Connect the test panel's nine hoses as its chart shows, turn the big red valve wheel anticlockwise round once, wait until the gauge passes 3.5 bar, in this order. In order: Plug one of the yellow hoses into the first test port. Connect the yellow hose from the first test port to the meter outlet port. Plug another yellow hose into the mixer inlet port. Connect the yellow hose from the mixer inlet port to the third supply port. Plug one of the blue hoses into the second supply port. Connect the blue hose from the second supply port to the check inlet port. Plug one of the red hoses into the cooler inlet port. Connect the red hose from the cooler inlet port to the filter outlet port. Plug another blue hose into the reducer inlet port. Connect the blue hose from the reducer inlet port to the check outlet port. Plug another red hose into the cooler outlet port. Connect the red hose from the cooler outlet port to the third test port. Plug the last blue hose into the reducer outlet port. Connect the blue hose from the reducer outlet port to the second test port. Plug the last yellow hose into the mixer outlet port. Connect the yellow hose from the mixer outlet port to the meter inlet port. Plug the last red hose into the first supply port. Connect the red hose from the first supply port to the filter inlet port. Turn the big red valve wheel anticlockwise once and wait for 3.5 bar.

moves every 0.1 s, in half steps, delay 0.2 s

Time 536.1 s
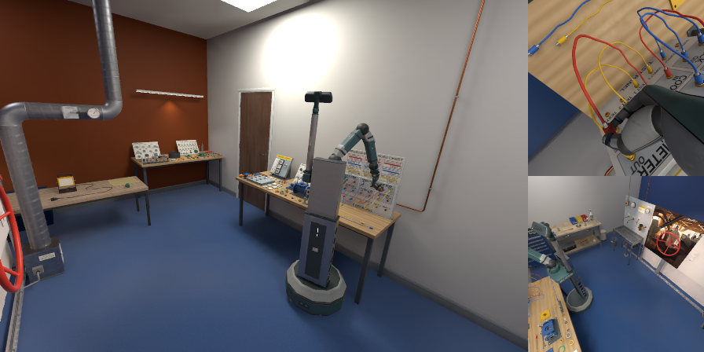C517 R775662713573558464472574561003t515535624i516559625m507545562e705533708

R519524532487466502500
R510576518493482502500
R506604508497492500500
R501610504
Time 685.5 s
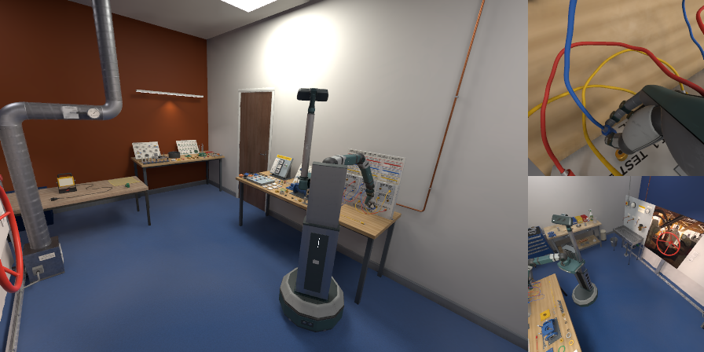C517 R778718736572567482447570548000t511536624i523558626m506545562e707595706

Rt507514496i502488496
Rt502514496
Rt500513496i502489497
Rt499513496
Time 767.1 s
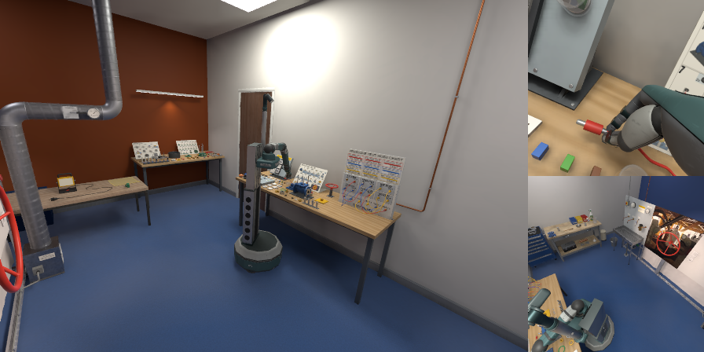C517 R593724964478594527580502560000t516536625i517552626m506544567e560604884

R514446480501502499500
R517438477501502499500
R518430473501504499500
R521424467500504500500
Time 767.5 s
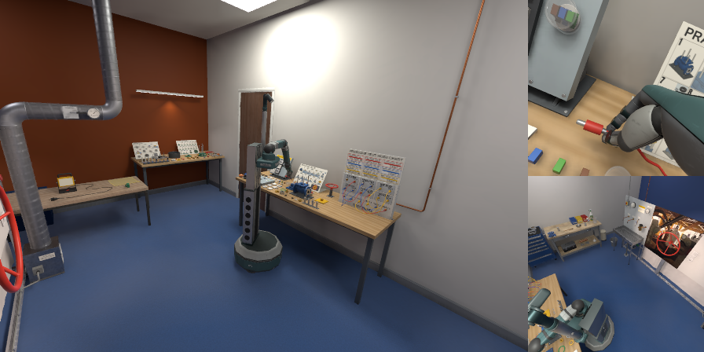C517 R596714961479594528581500559000t516536625i517552626m506544567e562593883

R525418463499506499500
R528416460500506497500m500500501
R530414457500506497500t500511497i501489496
R533412454500508497500t500512497i501488496
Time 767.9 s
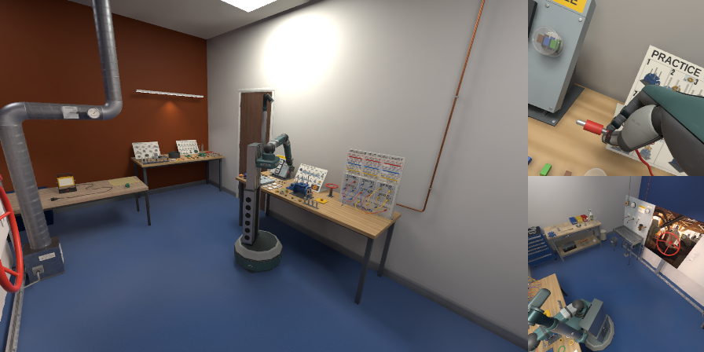C517 R601698954482594530583498556000t516536625i517552626m506544567e563576878

R537412450501510499500t500513496i502487495
R539416446500510497500t500511497i502489496
R541418443500510497500t501510497m500500501
R543420441500510497500t500511497
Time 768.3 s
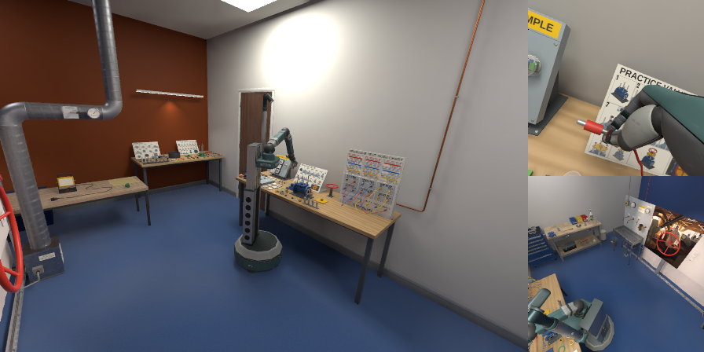C517 R608679944486594532586496551000t515536625i517552626m506544567e564559869

R544424437500512497500
R546426436501512496500m500500501
R548428436501512496500
R550430434500514497500
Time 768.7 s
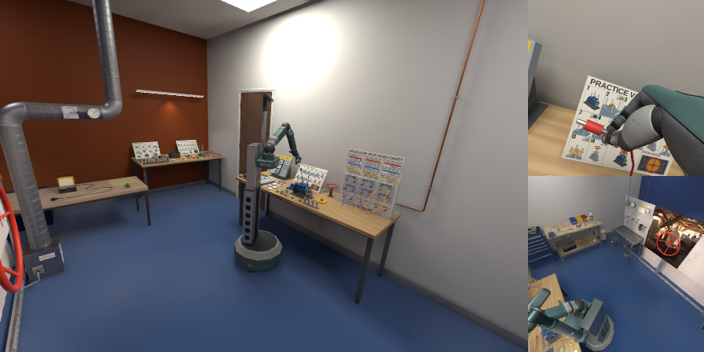C517 R617661931491594534590493543000t516536625i517551625m506544568e563545857

R550430431500514497500
R550430431500514497500
R550432431500514497500
R550432431500514497500
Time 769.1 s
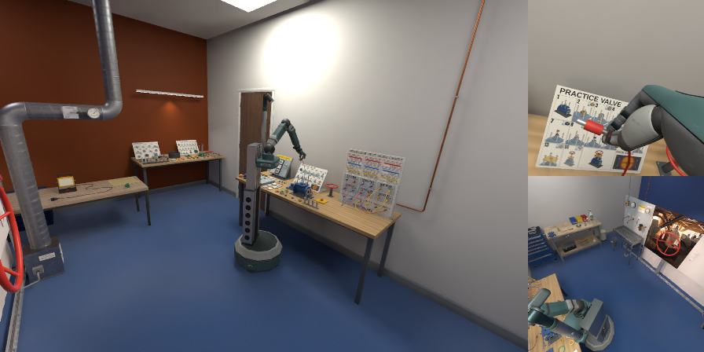C517 R628646917497593536594490534000t516536625i517551625m506544569e560535845

R548428433500514497500
R547426437501512496500
R543422441500512494500
R540418444500510497500t501513496i502490496
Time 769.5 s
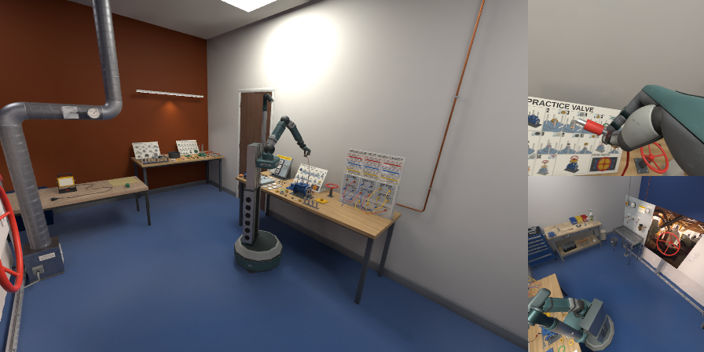C517 R639630903502593536596488524000t515536625i517551625m506544569e556528835

R534414450500510497500t501514496i502489496m500500499
R530412457500508497500i502488496m500500497
R525410463500506497500
R521406467500506497500m500500497
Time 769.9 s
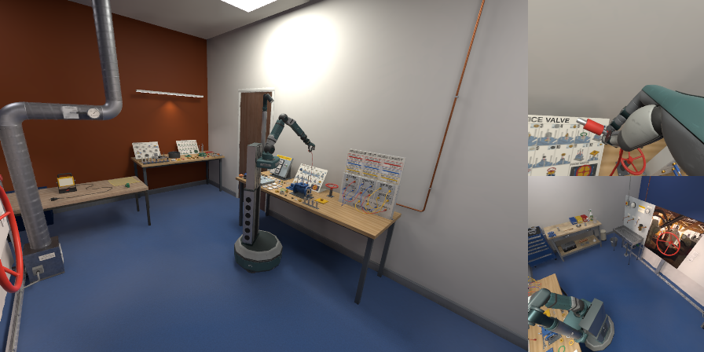C517 R648610890509593536598485515000t516535625i517551625m506544569e549523825

R517404474500504497500t500514496m500500497
R512404479500504497500
R508408483500502497500m500501498
R505412489
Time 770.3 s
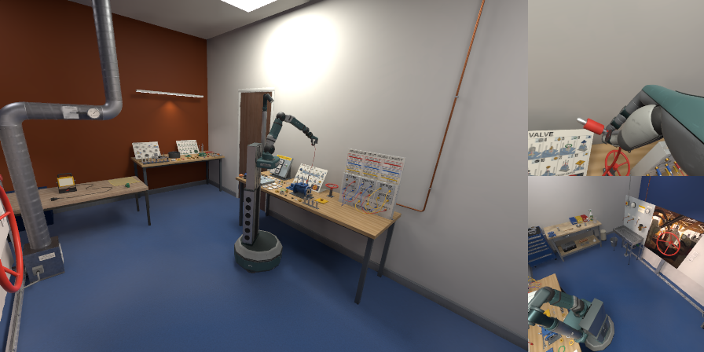C517 R652589884512593536598483511000t516536625i518552626m506544565e543520820

R503420491500500497500
R501428493
R500438497
R499446499
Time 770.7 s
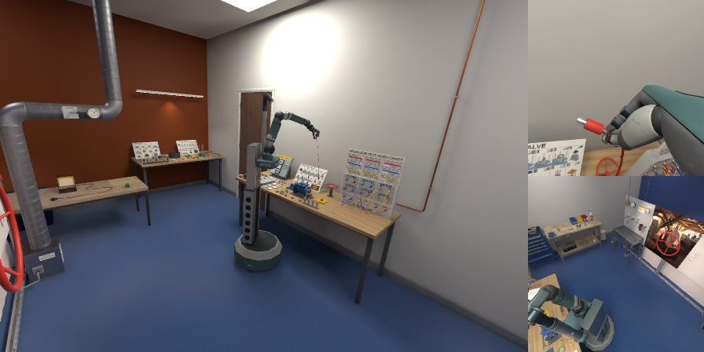C517 R653573882514592536598481510000t516536625i517552626m506545563e540519818

R499456499
R500464497500500497500
R501472499
R500480500
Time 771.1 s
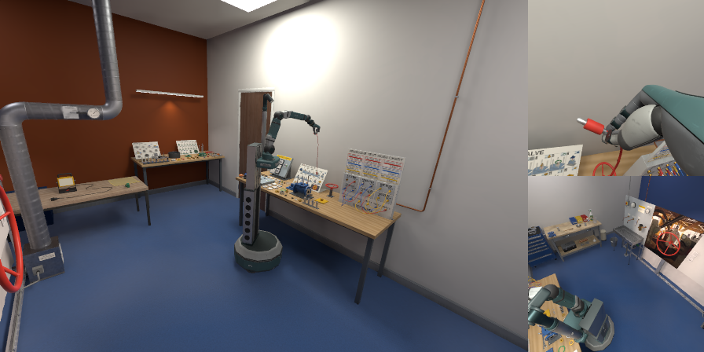C517 R653561881514592536598481510000t516536625i517552626m506545563e538518818

R500488500
R500492500
hold
hold
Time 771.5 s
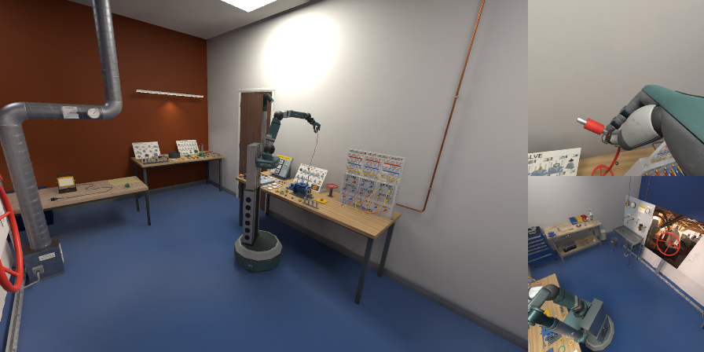C517 R653556881515592536597480510000t516536625i517552626m506545563e538518818

hold
hold
hold
hold
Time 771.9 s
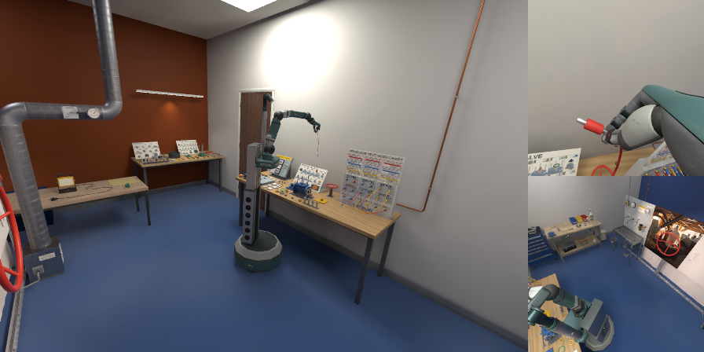C517 R653556881515592536597480510000t516536625i517552626m506545563e538518818

hold
hold
hold
hold
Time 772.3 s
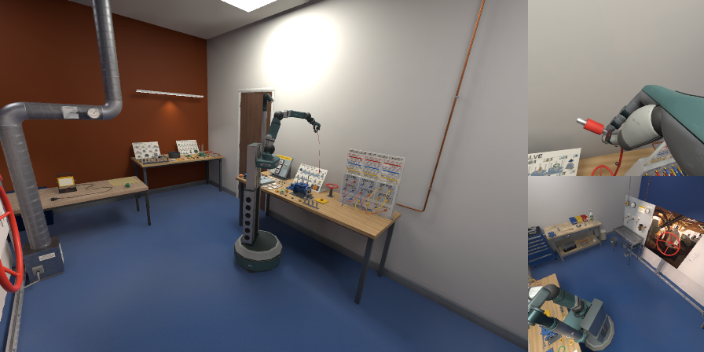C517 R653556881515592536597480510000t516536625i517552626m506545563e538518818

hold
hold
hold
hold
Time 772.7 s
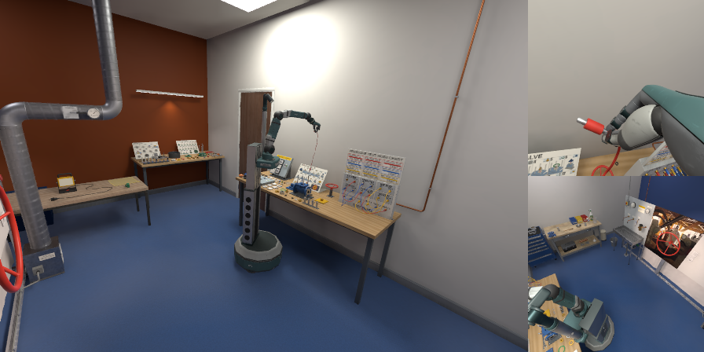C517 R653556881515592536597480510000t516536625i518552626m506545563e538518818

hold
hold
hold
hold
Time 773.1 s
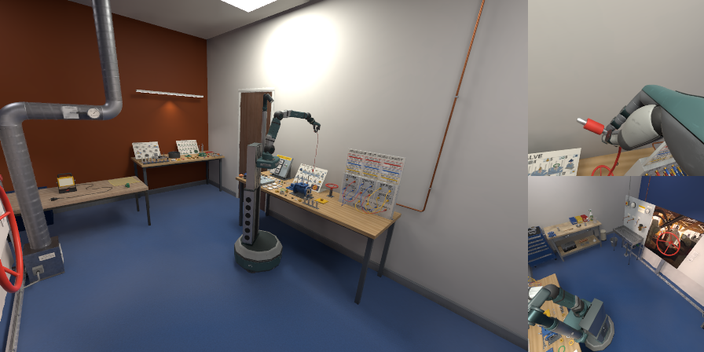C517 R653556881515592536597480510000t516536625i518552626m506545563e538518818

hold
hold
hold
hold
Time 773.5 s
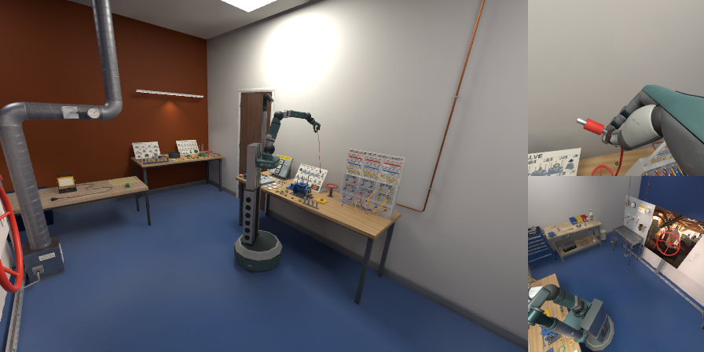C517 R653556881515592536597480510000t516536625i518552626m506545563e538518818

hold
B500500493
B500500480
R501500496 B500500466
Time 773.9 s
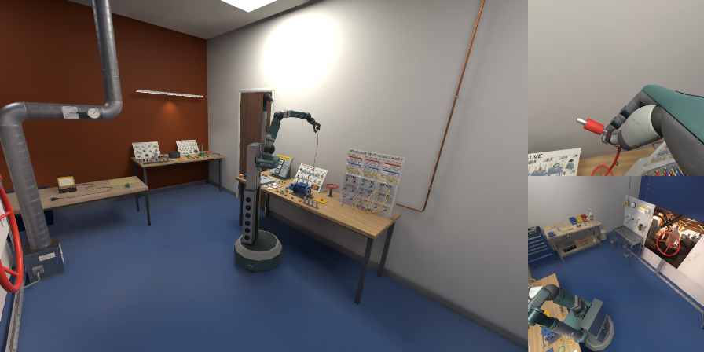C517 R653556881515592536597480510000t516536625i518552626m506545563e538518818

B500500454
R500498497 B500500443
R500498497 B500500435
B500500429
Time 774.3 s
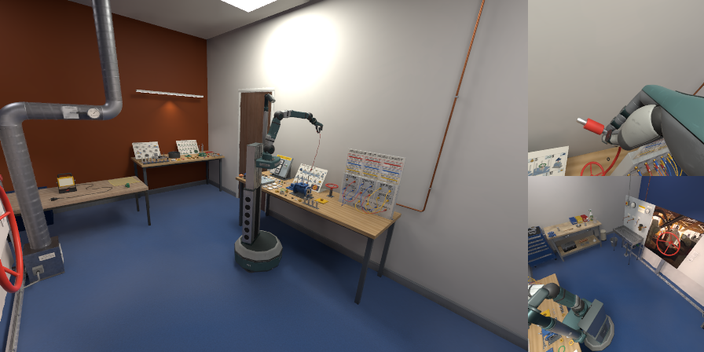C517 R659556867519592534598480501000t516536626i518552626m506545563e538518814

B500500427
B500500425
B500500427
B500500432
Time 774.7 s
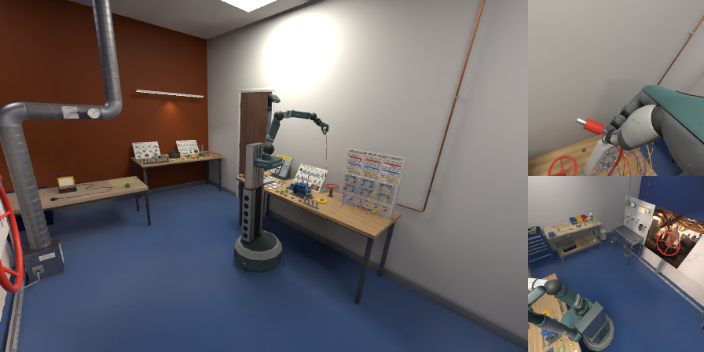C517 R667556833525592529596480480000t516536626i518552626m506545563e538518808

B500500438
B500500447
B500500458
R499500501 B500500470
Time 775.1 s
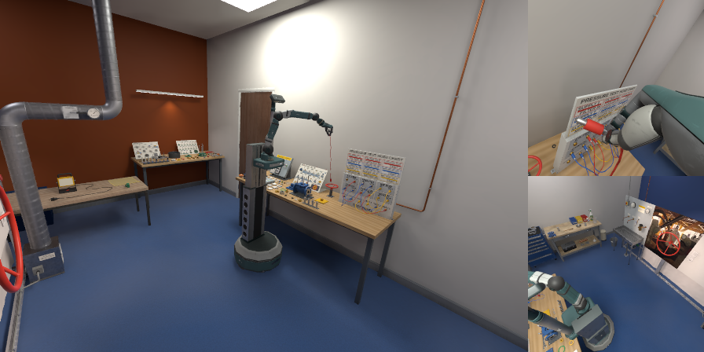C517 R668556799531592523590480461000t516536626i518552626m506545563e536518801

B500500483
R500498503 B502500495
B507500501
B515500501
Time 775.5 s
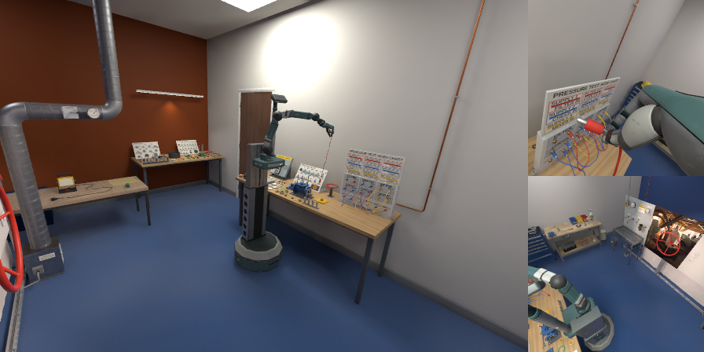C517 R666556784533592520585480452000t516536626i518552626m506545563e535518798

B525500501
B533500500
B541500500
B548500500
